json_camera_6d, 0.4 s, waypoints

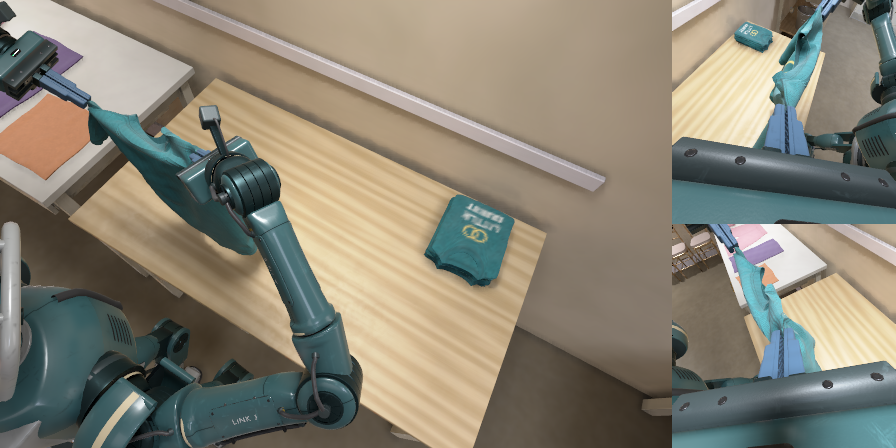R -232 -112 643, -59 -31 75, 73 -60 33, 3. L -471 -231 699, 78 49 38, -31 83 -46, 2. Base. Camera 1844, 3 -46 -89
{"right": {"position": [-0.232, -0.112, 0.643], "rotation": [-0.345, -0.741, -0.576, 0.733, -0.597, 0.328], "gripper": 0.003}, "left": {"position": [-0.471, -0.231, 0.699], "rotation": [0.539, -0.245, -0.806, -0.306, 0.835, -0.458], "gripper": 0.002}, "base": [0.000, 0.000, 0.000]}

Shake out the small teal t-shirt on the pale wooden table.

{"right": {"position": [-0.232, -0.109, 0.650], "rotation": [-0.244, -0.843, -0.480, 0.896, -0.386, 0.221], "gripper": 0.003}, "left": {"position": [-0.471, -0.227, 0.706], "rotation": [0.599, -0.257, -0.758, -0.215, 0.861, -0.462], "gripper": 0.002}, "base": [0.000, 0.000, 0.000]}
